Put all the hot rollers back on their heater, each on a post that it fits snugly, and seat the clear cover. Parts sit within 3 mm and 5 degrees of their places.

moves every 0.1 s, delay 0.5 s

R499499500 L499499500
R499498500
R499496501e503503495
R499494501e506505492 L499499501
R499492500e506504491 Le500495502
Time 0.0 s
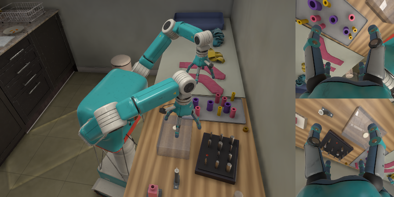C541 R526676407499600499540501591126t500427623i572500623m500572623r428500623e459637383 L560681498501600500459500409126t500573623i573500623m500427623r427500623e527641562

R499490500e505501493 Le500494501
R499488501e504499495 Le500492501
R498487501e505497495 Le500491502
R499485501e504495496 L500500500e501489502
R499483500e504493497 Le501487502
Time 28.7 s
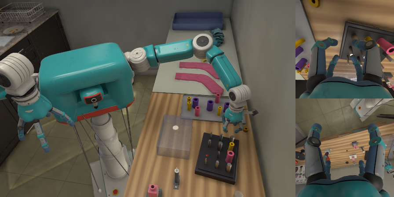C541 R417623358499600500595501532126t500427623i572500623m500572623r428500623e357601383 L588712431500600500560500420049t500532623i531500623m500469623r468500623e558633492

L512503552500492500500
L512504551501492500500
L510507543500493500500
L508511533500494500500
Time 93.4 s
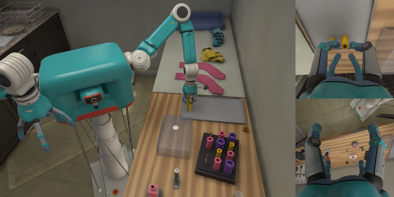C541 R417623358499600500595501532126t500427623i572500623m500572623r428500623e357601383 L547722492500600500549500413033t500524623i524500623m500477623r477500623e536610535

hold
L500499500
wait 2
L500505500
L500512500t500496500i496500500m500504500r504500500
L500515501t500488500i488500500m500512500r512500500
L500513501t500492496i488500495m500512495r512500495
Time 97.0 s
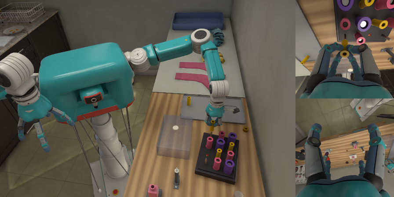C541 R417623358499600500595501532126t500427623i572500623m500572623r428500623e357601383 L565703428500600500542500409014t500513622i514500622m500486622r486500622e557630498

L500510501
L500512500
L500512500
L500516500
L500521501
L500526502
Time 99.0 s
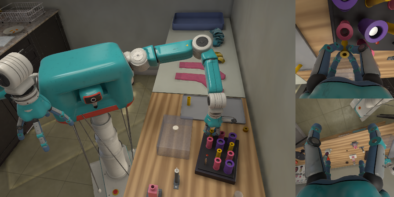C541 R416623359499600500595501532126t500427623i572500623m500572623r428500623e357601383 L565720428501600499542499409013t500513621i514500621m500486621r486500621e559637494

L500492500t500507501m500493501r491500501
L499484501i506500501m500494501r493500501
L498477507r497500501
L496475516m500500501
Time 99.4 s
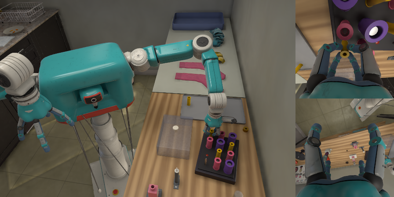C541 R417623358499600500595501532126t500427623i572500623m500572623r428500623e357601383 L565720428500600500542500409019t500516622i516500622m500484622r484500622e559637495

L493483529t500496499i494500498m500507498r507500498
L490494541t500500501i500500501m500501500r501500500
L489502548t500494498i492500497m500508497r508500497
L488505550t500502501i502500501m500497501r498500501
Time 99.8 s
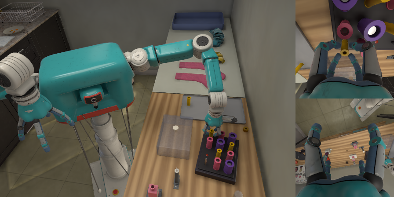C541 R417623358499600500595501532126t500427623i572500623m500572623r428500623e357601383 L565717428500600500542500409033t500524622i523500622m500477623r476500622e559636495

L488506551i502500501
L488506550t500503501r496500502e481482533
L488506550e479484531
L488506550
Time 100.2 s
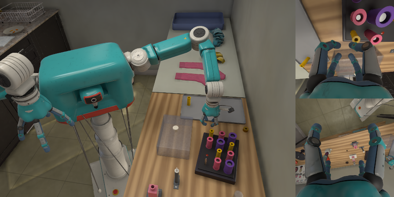C541 R417623358499600500595501532126t500427623i572500623m500572623r428500623e357601383 L563711439500600500542500409029t500522622i521500622m500480622r479500622e556629507

L488506550
L488505550
L488506550
L489506549e476485518
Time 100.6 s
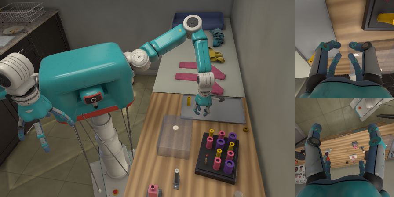C541 R417623358499600500595501532126t500427623i572500623m500572623r428500623e357601383 L558714461500600500542500409032t500523623i522500623m500478623r477500623e549621522

L490506543e480490515
L491507535
L494507522
L498507510
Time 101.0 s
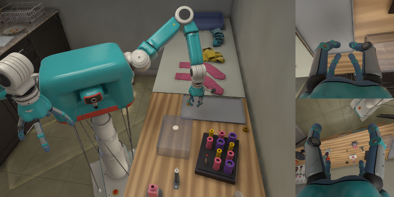C541 R417623358499600500595501532126t500427623i572500623m500572623r428500623e357601383 L553717483500600500542500409033t500523623i523500623m500477623r477500623e538612533

L500505504
L500503502
hold
hold
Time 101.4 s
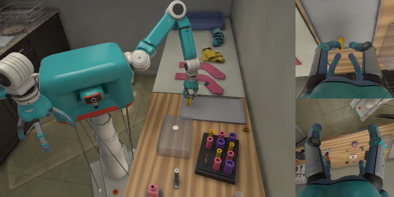C541 R417623358499600500595501532126t500427623i572500623m500572623r428500623e357601383 L549720501500600500542500409033t500523623i523500623m500477623r477500623e529607539

hold
L500506501
L500512501t500496500i496500500m500504500r504500500
L501514501t500488500i489500500m500511500r512500500
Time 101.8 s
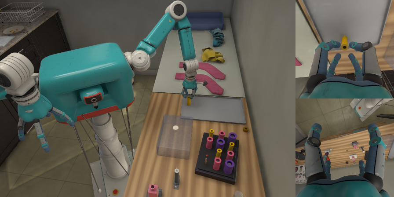C541 R417623358499600500595501532126t500427623i572500623m500572623r428500623e357601383 L548723504500600500542500409033t500523623i523500623m500477623r477500623e530607539

L501513501t500492497i488500495m500512495r512500495
L500508500t500498500i497500500m500502500r502500500
Lt500498499i496500499m500503499r503500499
Lt500484493i479500490m500520490r521500490
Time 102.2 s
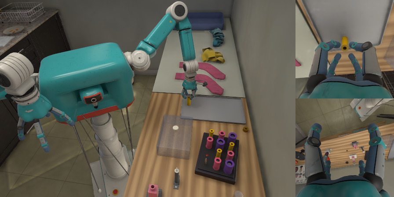C541 R417623358499600500595501532126t500427623i572500623m500572623r428500623e357601383 L548725504500600500542500409033t500523623i523500623m500477623r477500623e531608538

L500498501t500473483i464500472m500536473r536500473
L500490500t500469476i460500461m500540462r541500462
L500481498m500539463
L500470489t500471476i461500462
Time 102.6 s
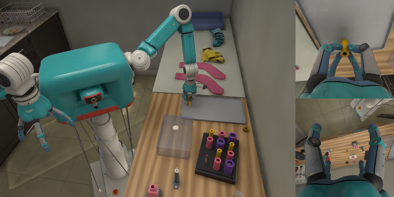C541 R417623358499600500595501532126t500427623i572500623m500572623r428500623e357601383 L548729504500600500542500409019t500517622i516500622m500484622r484500622e536611535

L500463477i461500463r539500463e483492512
L500464464t500471477
L501471455
L502479449
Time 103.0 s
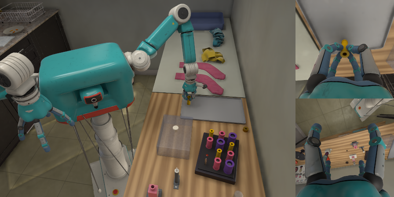C541 R417623358499600500595501532126t500427623i572500623m500572623r428500623e357601383 L548727504500600500542500409014t500513622i513500622m500486622r486500622e535610536

L503483447
L502487446
L502490446
L502492445
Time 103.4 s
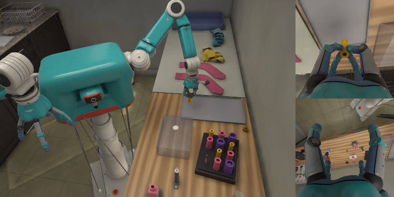C541 R417623359499600500595501532126t500427623i572500623m500572623r428500623e357601383 L548713492500600500542500409013t500513622i513500622m500486622r486500622e529607540

L502494444
L501495444
L501495445
L502495446
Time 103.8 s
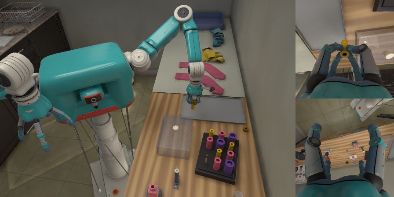C541 R417623358499600500595501532126t500427623i572500623m500572623r428500623e357601383 L549706469500600500542500409013t500513622i513500622m500486622r486500622e539612532

L502495446e513522453
L502496447e508518451
L501496447
L501496448
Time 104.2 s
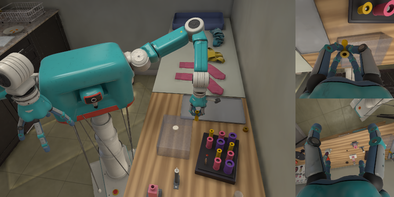C541 R417623358499600500595501532126t500427623i572500623m500572623r428500623e357601383 L550704445500600500542500409013t500513622i513500622m500486622r486500622e552623515

L502496449
L502498451
L501499455
L500500468
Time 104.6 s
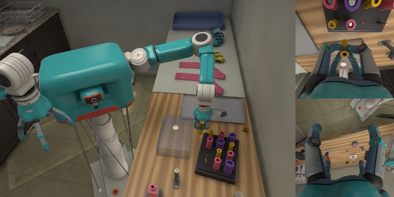C541 R417623358499600500595501532126t500427623i572500623m500572623r428500623e357601383 L550702421500600500542500409013t500513622i513500622m500486622r486500622e558633495

L500502482
L501502492
L500501496
L500499498
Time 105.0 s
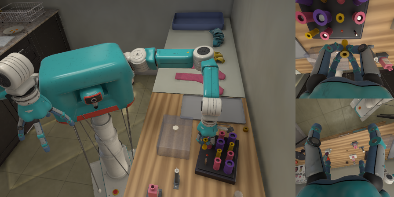C541 R417623358499600500595501532126t500427623i572500623m500572623r428500623e357601383 L551702399500600500542500409013t500513622i513500622m500486622r486500622e557640474

hold
hold
hold
L500499501
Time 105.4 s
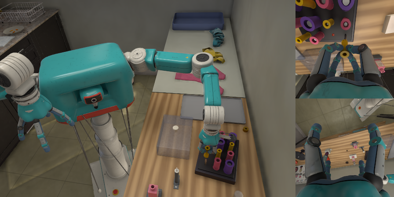C541 R417623358499600500595501532126t500427623i572500623m500572623r428500623e357601383 L551703391500600500542500409013t500513622i513500622m500486622r486500622e554642464

L500500501
L500504501i462499463r539499462
L500509501
L500512500
L500512500
L500516501500500501500
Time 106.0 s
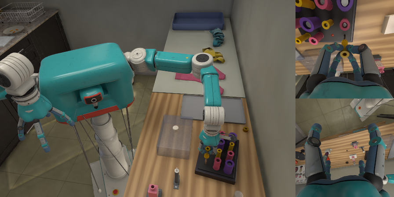C541 R417623358499600500595501532126t500427623i572500623m500572623r428500623e357601383 L551703390500600500542500409013t500513622i513500622m500486622r486500622e554643463

L500520501
L500526501500500500500i462499464r539499462
L500528501
L500525501
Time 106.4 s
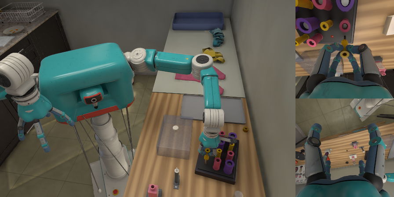C541 R417623358499600500595501532126t500427623i572500623m500572623r428500623e357601383 L551707390500600500542500409013t500513622i513500622m500486622r486500622e554644463

L500519502
L500511501
Lm500539464r539500464
hold
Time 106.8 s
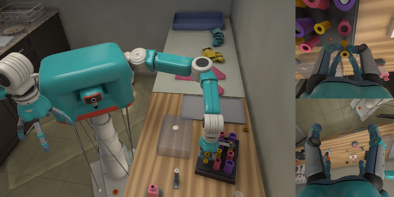C541 R417623358499600500595501532126t500427623i572500623m500572623r428500623e357601383 L551714390499600500542500409013t500513622i513500622m500486621r486500622e553648462

hold
L500505501t500477484i468500475m500532475r532500475
L500501501t500492496i487500494m500513494r513500494
L500501501t500501500i501500500m500499500r499500500
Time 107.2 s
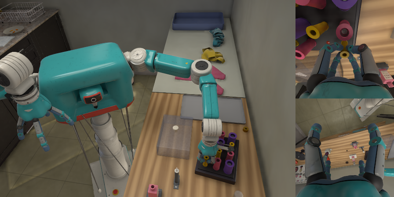C541 R416622359499600500595501532126t500427623i572500623m500572623r428500623e357601383 L551720390500600499542499409013t500513621i513500621m500486621r486500621e553651462

L500501501t500502500i502500500m500498500r499500500
Lt500503500i502500500m500498500r498500500
L500500501t500503500i503500500m500497500r497500500
L500493501t500508500i508500500m500492500r492500500
L499483502t500507501i508500501m500492501r491500501
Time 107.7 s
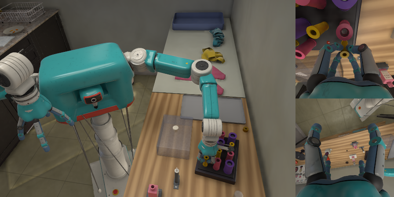C541 R417623358499600500595501532126t500427623i572500623m500572623r428500623e357601383 L551720390500600500542500409014t500513622i514500622m500486622r486500622e553651462

L495474507t500506501m500494501r494500501
L490472515500499500500t500505501i505500501m500495501r495500501e506481515
L482479528500498500500t500506500i506500500m500494500r494500500
L475487539500498500500t500505500m500495500r495500500
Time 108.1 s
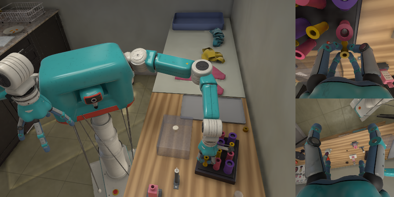C541 R417623358499600500595501532126t500427623i572500623m500572623r428500623e357601383 L551720390499600500542500409021t500517622i517500622m500483622r483500622e553651462

L471493544500497500500i504500500
L470496545500497500500
L470497545501497500500
L470497544
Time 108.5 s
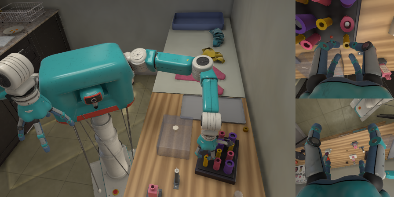C541 R417623358499600500595501532126t500427623i572500623m500572623r428500623e357601383 L549711393500600500542500409035t500524623i524500623m500475623r476500623e555645465

L470497544500498501500
L471498543500497501500
L476502536
L483507526501499500500
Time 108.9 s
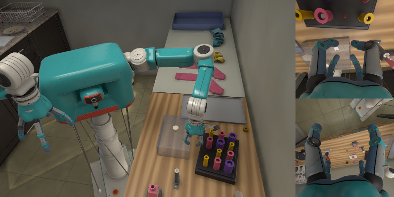C541 R417623358499600500595501532126t500427623i572500623m500572623r428500623e357601383 L538708411500600499546499411045t500529623i529500623m500471623r471500623e558639480

L491511514
L497511505
L499508501
L500504500
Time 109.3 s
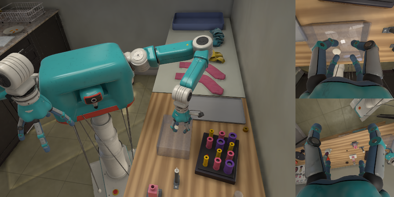C541 R417623358499600500595501532126t500427623i572500623m500572623r428500623e357601383 L525707430500600499549500413045t500529623i529500623m500471623r471500623e559635492

hold
hold
hold
L500506500
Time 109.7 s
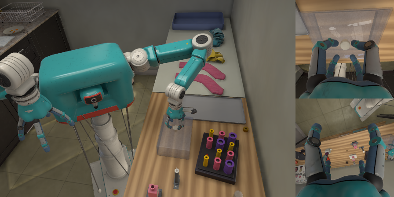C541 R417623358499600500595501532126t500427623i572500623m500572623r428500623e357601383 L521712437500600500550500414045t500529623i529500623m500471623r471500623e559635495

L501513499t500496500i496500500m500503500r504500500
L501516500t500489500i488500500m500511500r512500500e501505494
L501515500t500489500m500511500
L500509500t500488500i488500500m500512500r512500500
